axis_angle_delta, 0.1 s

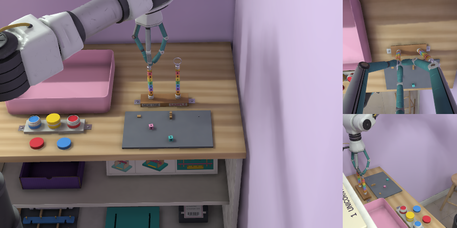R 656 -16 171, -1 0 -100, 9 -100 0, 7, tips 0 -10 199, 10 6 200, -7 5 199. Base. Camera -436 -1002 1231, 58 48 -66, 63 -78 -2

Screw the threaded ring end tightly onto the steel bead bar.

position: 0.1 0.1 0.0; rotation: 0.09 -0.04 1.00 2.8; gripper: 3.5; thumb: 0.0 -1.3 0.0; index: 0.9 0.5 0.0; middle: -2.8 0.3 0.2
base: 0.0 0.0 0.0
